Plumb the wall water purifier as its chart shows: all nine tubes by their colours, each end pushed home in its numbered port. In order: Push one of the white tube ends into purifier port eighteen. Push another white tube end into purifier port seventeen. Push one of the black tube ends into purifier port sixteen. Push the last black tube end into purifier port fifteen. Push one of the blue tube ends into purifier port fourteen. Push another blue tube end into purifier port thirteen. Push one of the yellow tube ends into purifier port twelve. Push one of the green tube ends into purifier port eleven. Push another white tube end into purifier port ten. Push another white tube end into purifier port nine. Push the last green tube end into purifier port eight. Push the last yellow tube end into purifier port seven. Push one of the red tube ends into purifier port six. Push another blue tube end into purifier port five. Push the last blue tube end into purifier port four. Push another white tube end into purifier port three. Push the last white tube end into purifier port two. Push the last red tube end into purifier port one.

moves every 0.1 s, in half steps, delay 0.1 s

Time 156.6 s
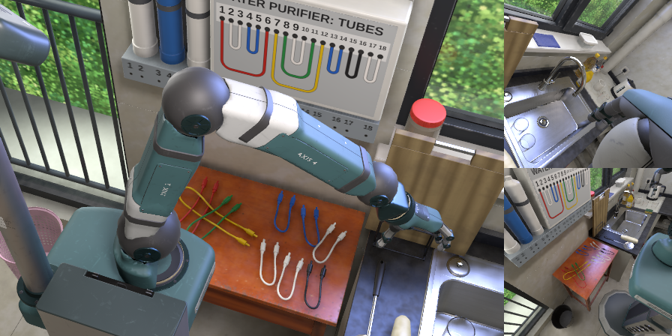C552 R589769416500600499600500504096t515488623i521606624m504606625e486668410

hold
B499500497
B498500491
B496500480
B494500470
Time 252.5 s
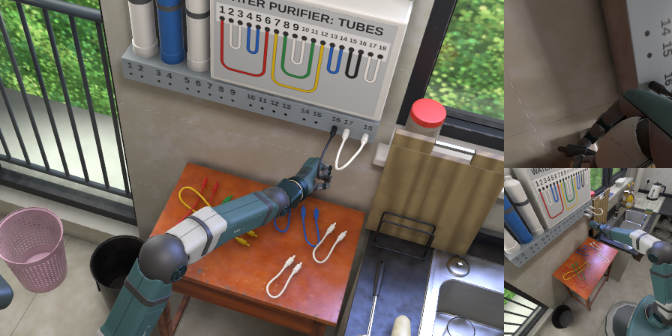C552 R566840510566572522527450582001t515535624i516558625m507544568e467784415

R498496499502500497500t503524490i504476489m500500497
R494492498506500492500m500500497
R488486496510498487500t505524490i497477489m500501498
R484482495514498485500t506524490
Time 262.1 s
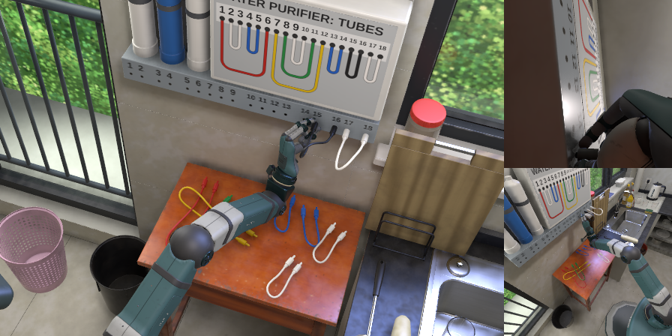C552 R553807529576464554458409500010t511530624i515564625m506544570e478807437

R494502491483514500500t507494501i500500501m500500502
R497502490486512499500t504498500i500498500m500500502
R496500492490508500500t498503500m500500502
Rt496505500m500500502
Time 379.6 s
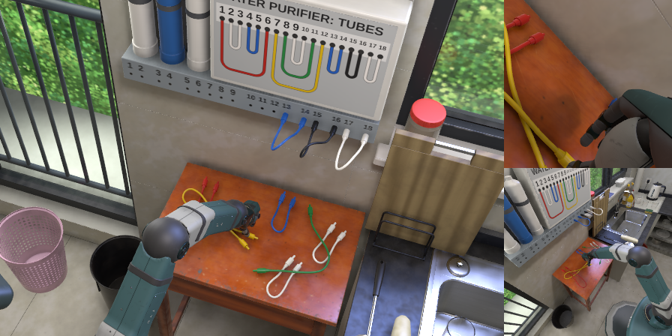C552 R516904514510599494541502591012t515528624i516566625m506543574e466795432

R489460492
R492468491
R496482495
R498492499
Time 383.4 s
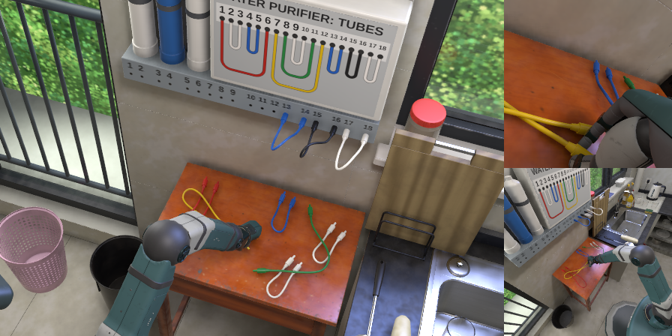C552 R512911506486598514577502564001t515535624i516559625m507543571e467793430

R500486500502502501500m500500497
R499478502t501513495i501486495m500500497
R500476500t501508497i500491497m500500497
R500476500t501506498i500493498m500500497
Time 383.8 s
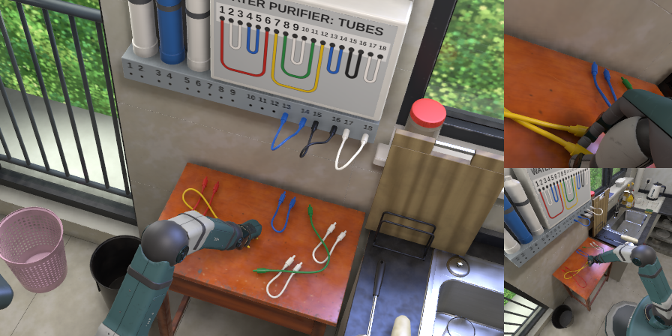C552 R512908506485598515577502564001t515536624i516560625m507543567e466791428

R500480500t501507498m500500497
R500486500m500501498
hold
hold
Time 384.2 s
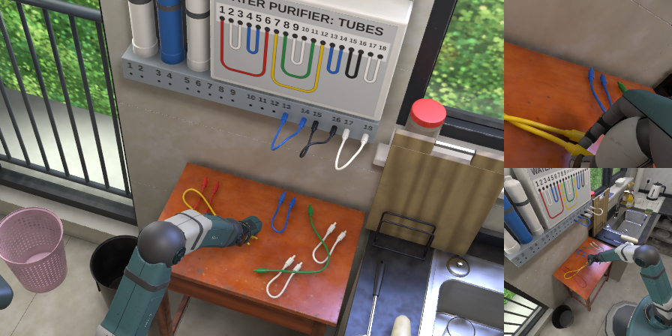C552 R512905506485598515577502564002t515535624i516560626m507544564e465790427

hold
hold
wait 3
R499496494500504503500
R498490486501510506500
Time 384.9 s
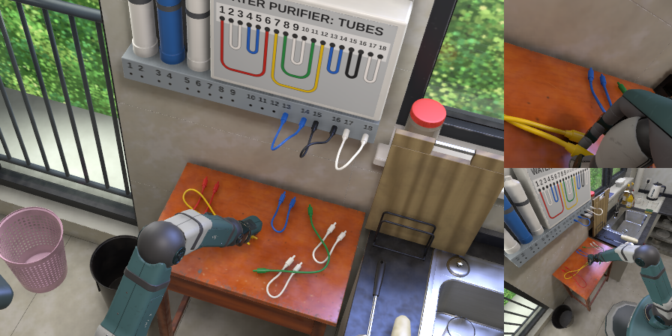C552 R512904506485598515577502563003t515535624i516560626m507544564e465790427

R492490474502510507500
R484494465502510507500
R470504457501508506500
R462512454499504504500
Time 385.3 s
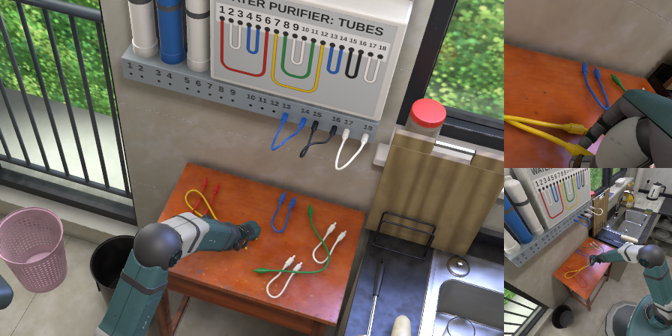C552 R509903499482597517582505557003t515535624i516560626m507544564e463786423

R463520459499502504500
R471524468499502504500
R483524482
R494520495
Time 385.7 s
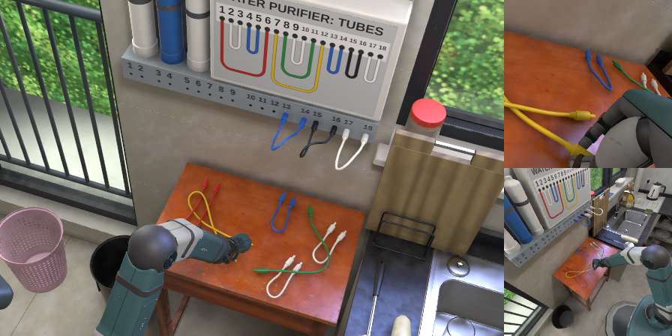C552 R503907493480596517582507556003t515535624i516560626m507544564e461785421

R500512500
R500506500
hold
hold
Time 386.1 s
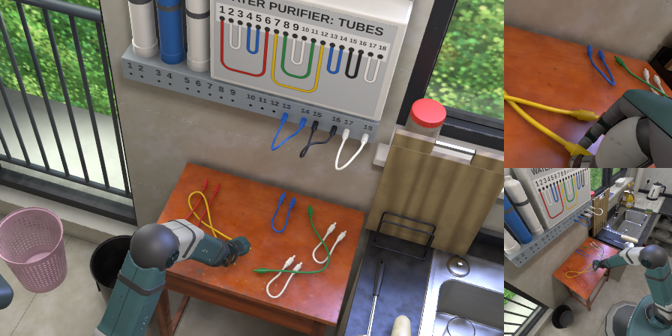C552 R502909493480596517582507556003t515535624i516560626m507544564e462786422

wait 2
Rt500503499i500497499
Rt500499500i500501500
Rt500498500i500502500
Rt500496500i500504500
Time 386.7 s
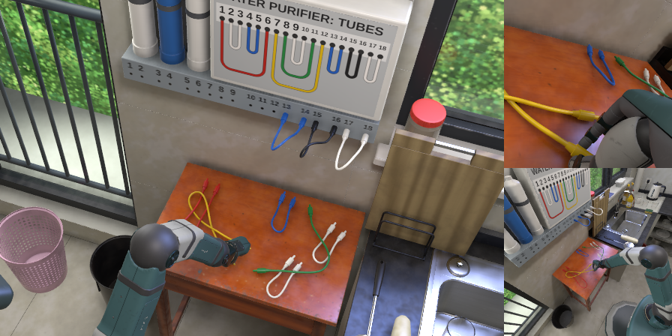C552 R502909493480596517582507556004t515534624i515561626m507544564e462786422

Rt500494500i500505500m500500502
Rt500495500m500500504
Ri500502500m500499504
Rt500499500m500497505
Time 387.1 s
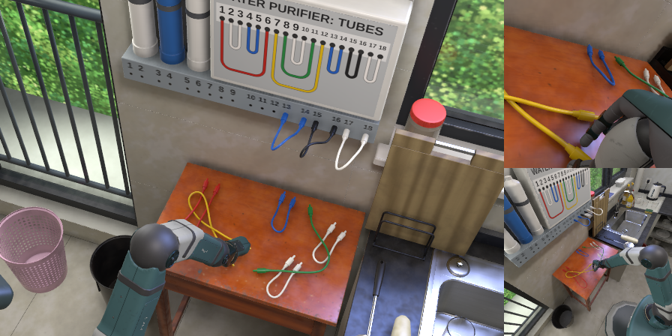C552 R502909493480596517582507556011t515529624i515566626m507544566e462786422

R501490498500502500500m500498504
R504478498502502501500m500499504
R509460502501502498500
R516446509500498497500
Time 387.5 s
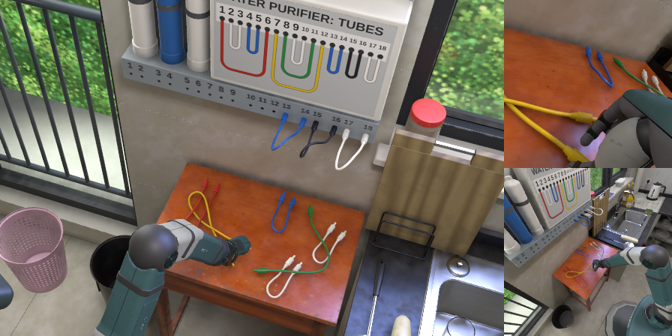C552 R503907492480596518583507555012t515528624i516566626m507542571e461785421

R526448525498492493500m499501501
R536464542499490492500
R536482545499490492500m500501501
R527490533499492494500m500501501
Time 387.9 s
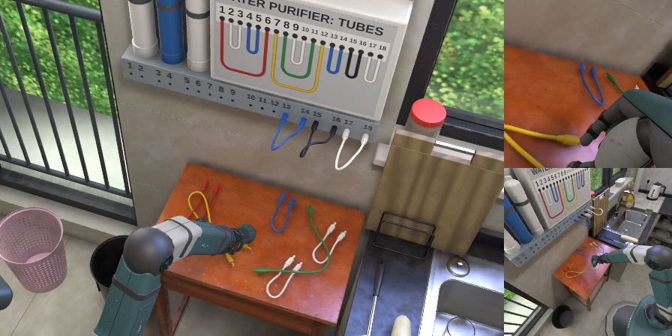C552 R508898497483597517581504559012t515528624i516566626m506542573e460783419

R515494519499494494500m500501501
hold
hold
hold
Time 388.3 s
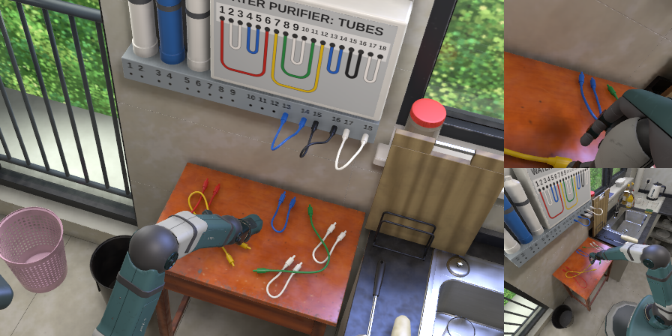C552 R512896502486598515578502562012t515528624i516566626m506543574e462785421

hold
R500500500498498499500
R497498500495492496500
R495498504493484492500
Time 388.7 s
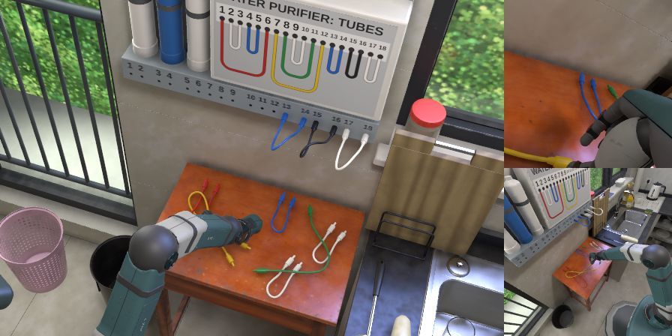C552 R512896502486598514578502563012t515528624i516566626m506543574e462785421

R492498504490476487500
R492498504486470485500
R492498504488468483500
R492498504488470486500
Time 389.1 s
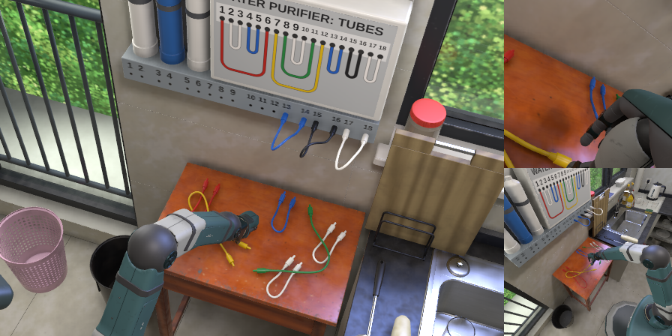C552 R511896502493600504565501576012t515528624i516566626m506543574e461785421

R492500504490474487500
R493500502492480491500
R493500502493486492500
R496498502498492496500
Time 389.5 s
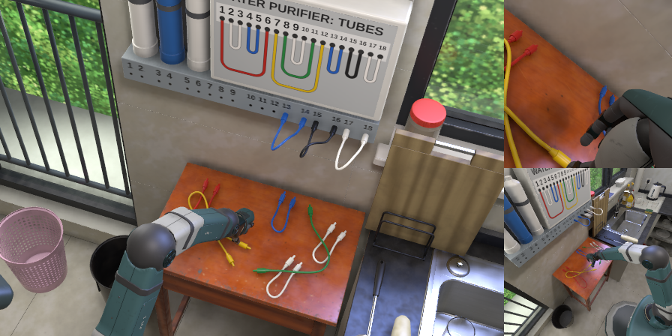C552 R510896502502600497552502585012t515528624i516566626m506543574e460785422

hold
R500500500500500500500
hold
R500502500
R503510502
R504520505
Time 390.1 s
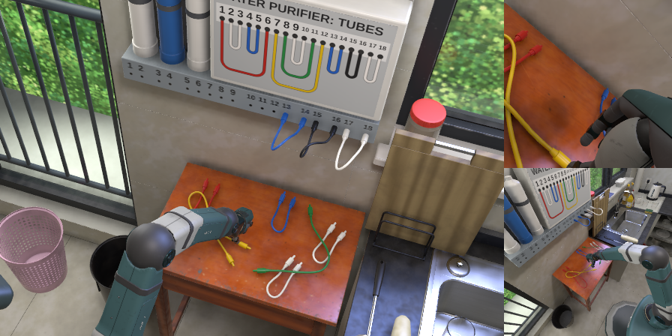C552 R509896503503600496550502587012t515528624i516566626m506543574e460785423

R508534509
R509542512
R508546509
R505542504
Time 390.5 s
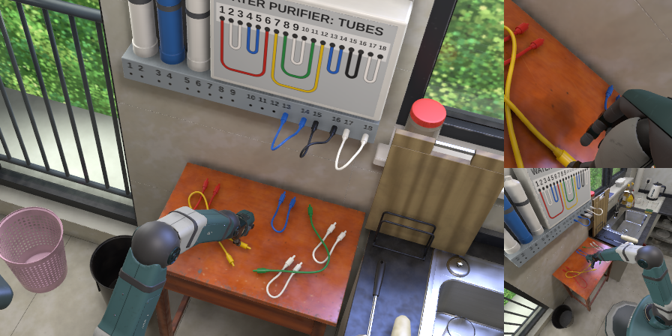C552 R511902504503600496550502587012t515528624i516566626m506543574e463788426

R502532501
R500524500
R500516500
R501514498
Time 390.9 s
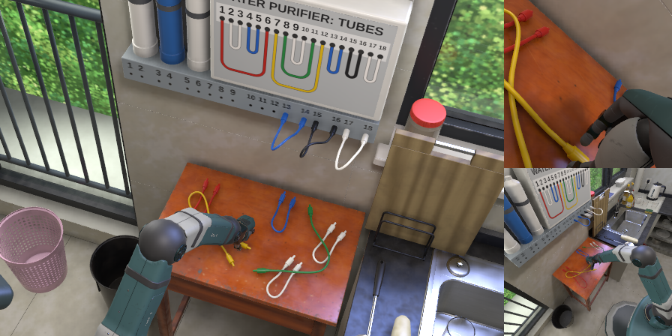C552 R511909505503600496550502587012t515528624i516566626m506543574e465792430

hold
hold
Rt500505500i500495500
hold
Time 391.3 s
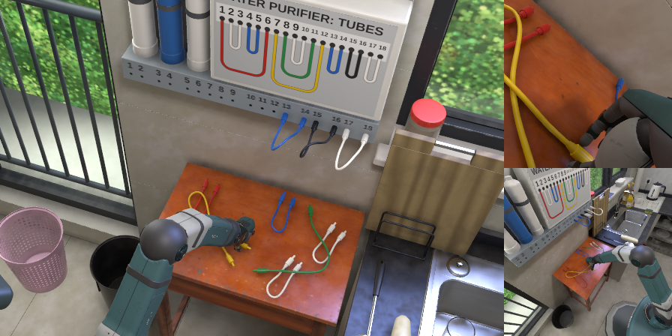C552 R511911505503600496550501587012t515528624i516566626m506543574e466793430

Ri500494500
Rt500504500i500493500
Rt500504500i501493499
Rt500504500i501492499
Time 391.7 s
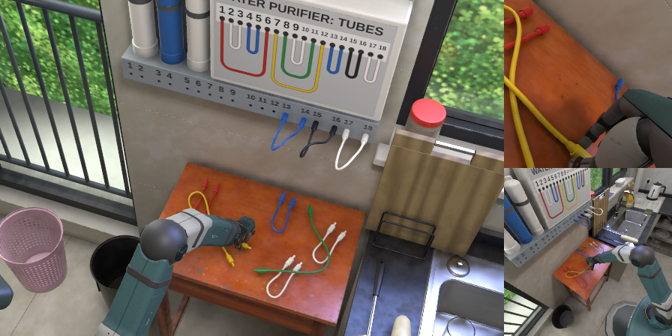C552 R512910505503600497550501587004t515533625i515561626m506543574e466793430

Rt500502499i501494498
Rt501508497i502489496m500500498
Rt502514495i503484494m500500497
R498504499t502517494i503484494m500500497
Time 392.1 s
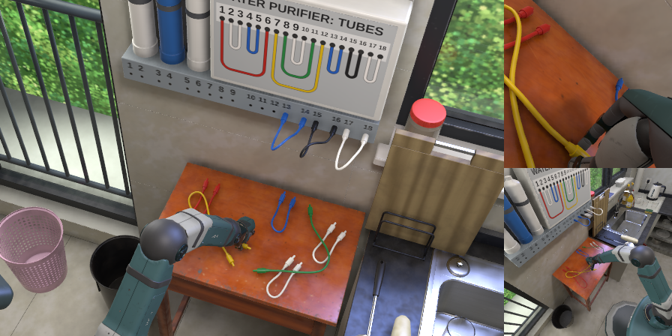C552 R512911505503600497550501587003t515533624i516558625m506544573e466793430

Rm500500497
Rm500500497
R498502499t501515495m500500497
R498496499m500500497
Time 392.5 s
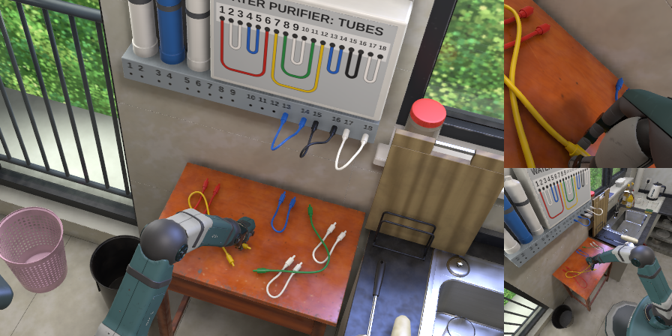C552 R512911505503600497550501586002t516534624i517558626m506544569e466793430

R498488499
R500480500m500500497
R500476500
R500476500t502515495m500500497
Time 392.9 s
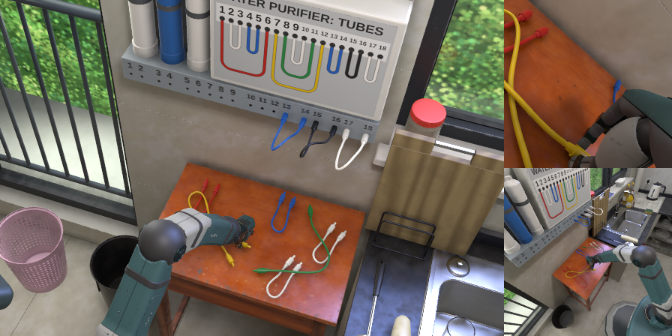C552 R511908505503600496550502587002t515534624i517558626m506544566e465792429

R500480500
R500488500
R500496500m500501499
hold
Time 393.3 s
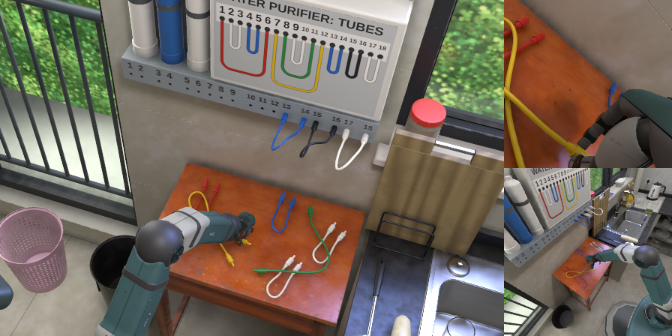C552 R511905505503600496550502587002t516534624i517558626m506544563e464790427

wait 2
R497498498499502502500
R492498491498506506500
R486496485499512512500
R483496480499518514500
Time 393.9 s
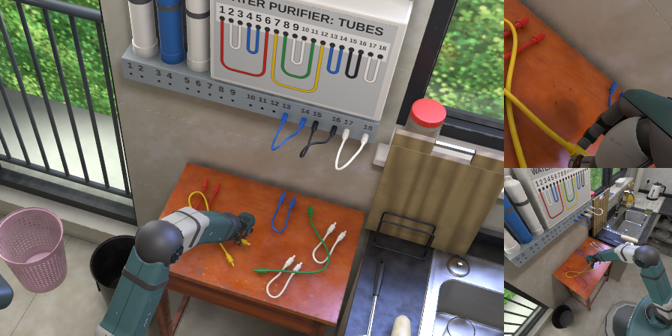C552 R511904504501600496552503586003t516534624i517558626m506545563e463789427

R479494474498524519500
R475494471499528522500t503516495
R469494469497530523500
R464498468496532525500
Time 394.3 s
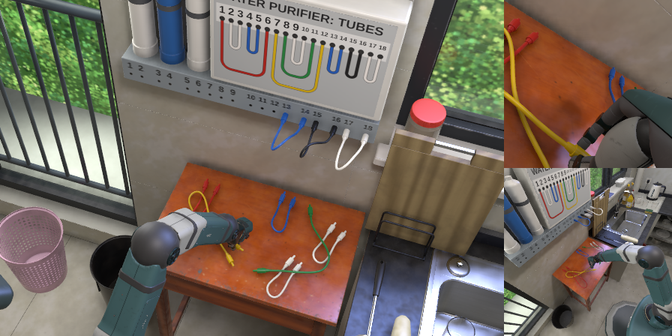C552 R505903498486599496565512575002t516534624i517558626m506545563e461786423

R459502469495532524500
R456504469495532524500
R452508471495532524500
R452510474494530521500
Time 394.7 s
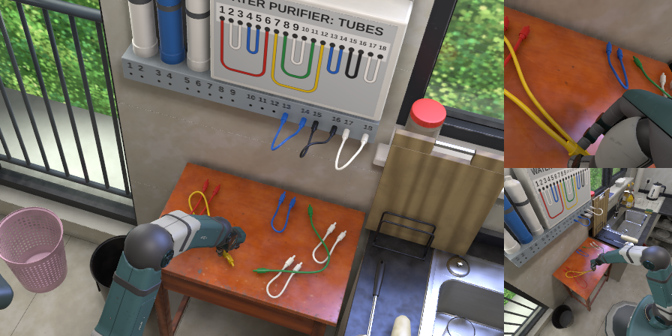C552 R496903492469595499578526558002t517534624i517558626m506545563e458783421

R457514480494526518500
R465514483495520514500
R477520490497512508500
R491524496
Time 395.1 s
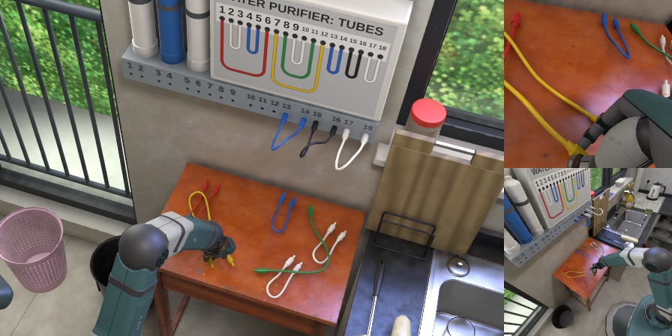C552 R488906488459591502582536544002t517534624i517558626m506545563e457783420

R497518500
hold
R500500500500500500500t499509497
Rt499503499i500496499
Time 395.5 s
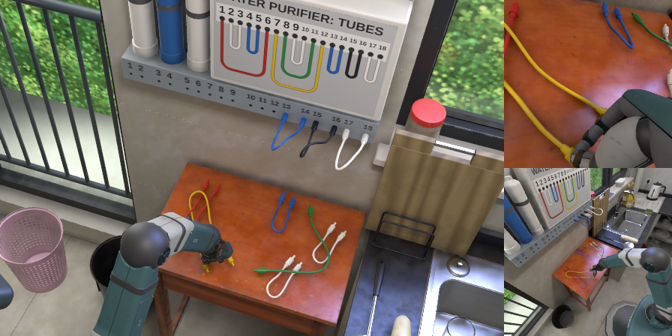C552 R486909488458591503583537542000t518540623i518551623m506545563e457784422

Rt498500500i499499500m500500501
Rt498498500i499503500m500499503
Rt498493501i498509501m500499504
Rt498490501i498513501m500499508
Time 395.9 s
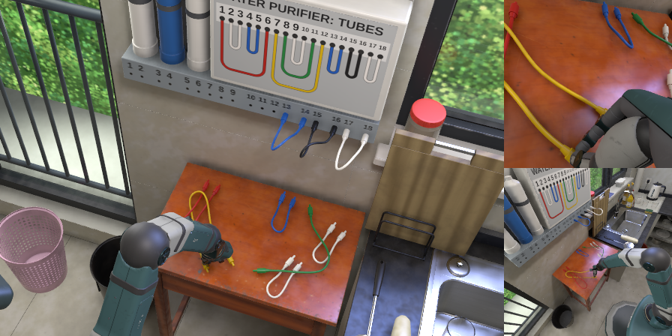C552 R486909488458591503583537542000t517539623i517552624m506545564e457784422

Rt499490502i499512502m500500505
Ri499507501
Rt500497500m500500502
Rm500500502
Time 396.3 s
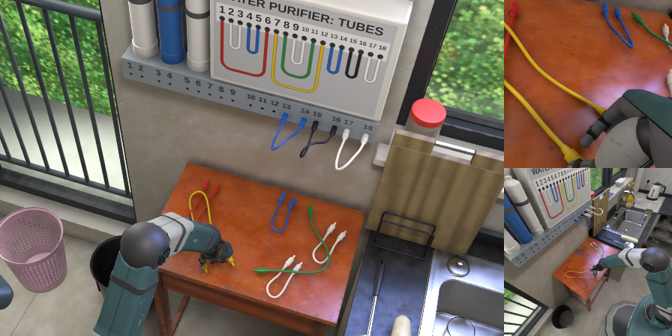C552 R486909488458591502583537542012t515528625i515565625m506544571e457784422

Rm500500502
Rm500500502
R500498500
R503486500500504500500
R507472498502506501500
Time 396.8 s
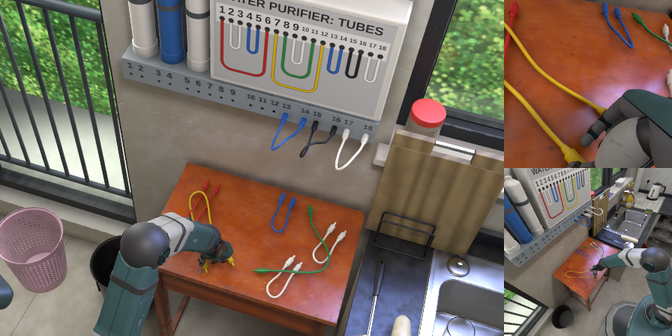C552 R487909488458591502583537542012t515528624i515566625m507544574e457784422

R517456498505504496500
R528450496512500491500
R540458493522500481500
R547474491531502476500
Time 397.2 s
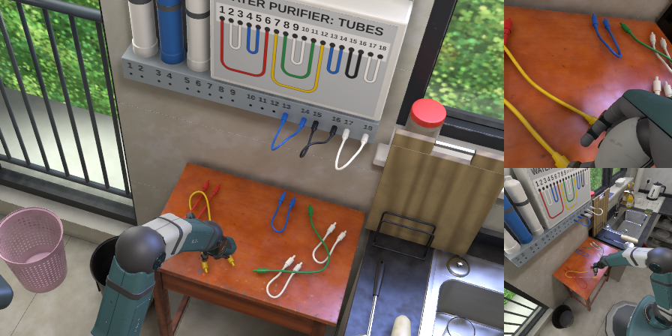C552 R490901488460591507585534541012t515527624i515566625m507544574e455781417

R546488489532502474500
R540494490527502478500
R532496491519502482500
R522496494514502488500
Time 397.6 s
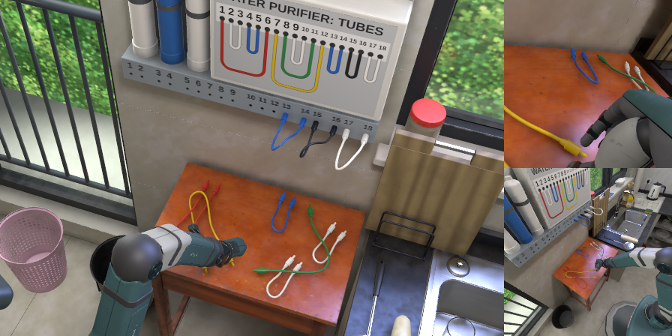C552 R499898487476594526589510545012t515527624i515566625m507544574e455778412

hold
hold
hold
R502510504
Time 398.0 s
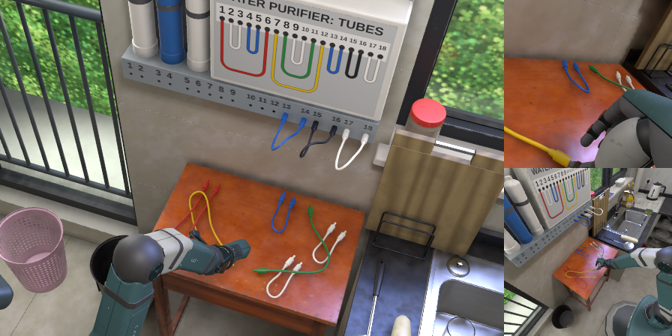C552 R502897486482593532590502544012t515527624i515566625m507544574e455778411

R503520512502500501500
R504532521500498500500
R503538525498496499500
R500540523498496499500
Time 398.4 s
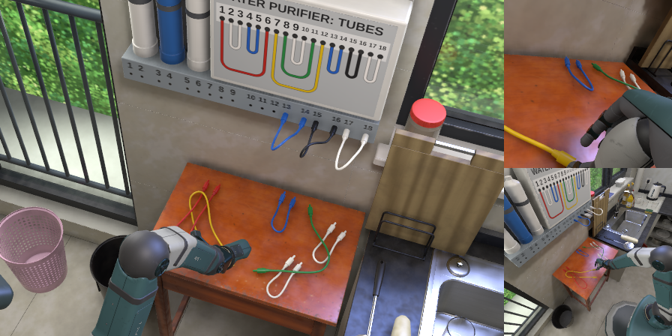C552 R503903490481593532589502545012t515527624i515566625m507544574e459782417

R498538516
R498532509501498498500
R499524504
R498518503
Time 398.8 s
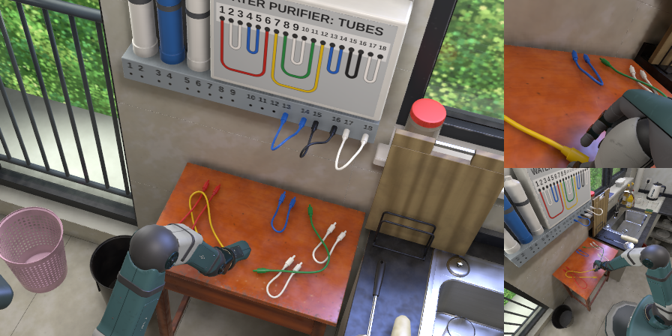C552 R503909492481593531588502547012t515527624i515566625m507544574e462785421

R499512502500500500500
R499508502
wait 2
Rt500504500i500496500
hold
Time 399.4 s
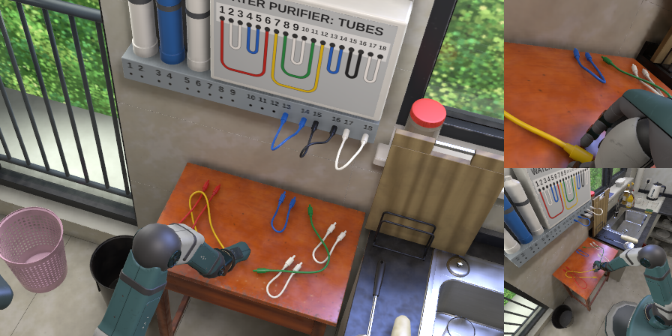C552 R503911492482593532588501547012t515527624i515565625m507544574e463787423

R498504499t500504500i500495500
Rt500504500i501494500
Ri501494500
Rt500504500i501494500
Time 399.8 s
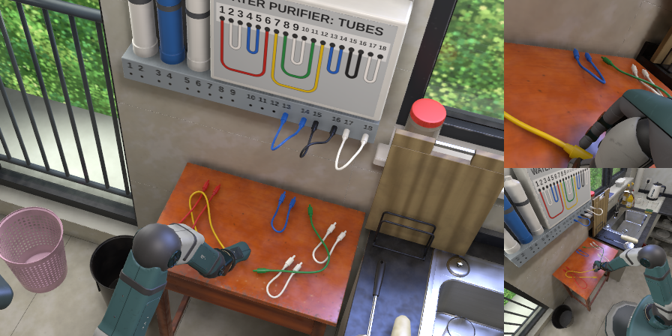C552 R503911492482593532588501547006t515532624i515561626m507544574e463787423

Rt500501500i500497499
Rt500505498i501493497m500500498
Rt500506498i501493497m500500497
Rt500507498i501492498m500500497
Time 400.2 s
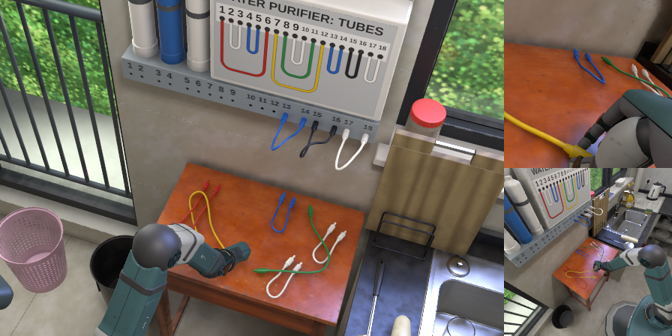C552 R503911492482593532588501547004t515533624i516559626m507544574e463787423

R499502502497498500500m500500497
R500502503496496499500m500500497
R502502507491490496500t501507498m500500497
R506502509486480492500
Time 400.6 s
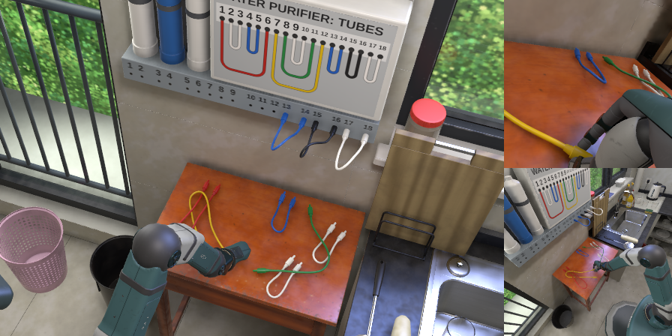C552 R503911493481594529587502549003t515533624i516557626m507544569e463787423

R509502514481470485500i501495498m500500497
R511502518477462480500
R513500520475456476500
R513500522475450473500m500501498
